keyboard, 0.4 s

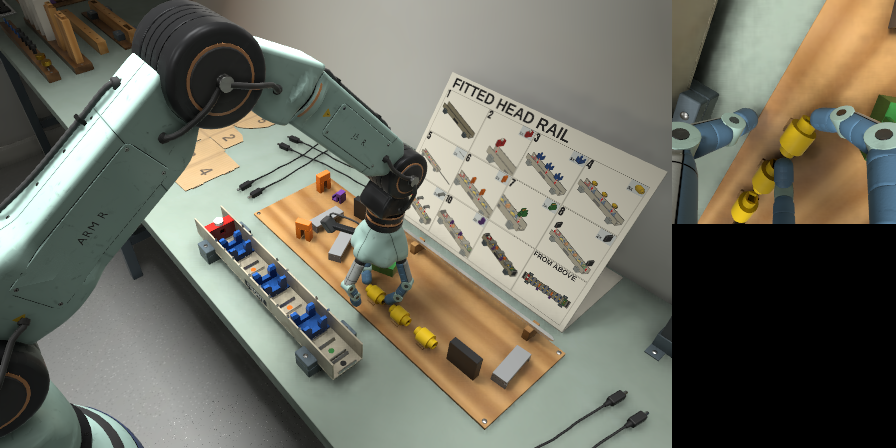R 46 721 616, -11 99 -10, 77 15 63, 50, tips 0 -33 147, 29 17 146, -29 16 146. Base. Camera 752, -1 67 74, 100 2 0

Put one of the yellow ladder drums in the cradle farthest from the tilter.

> f8
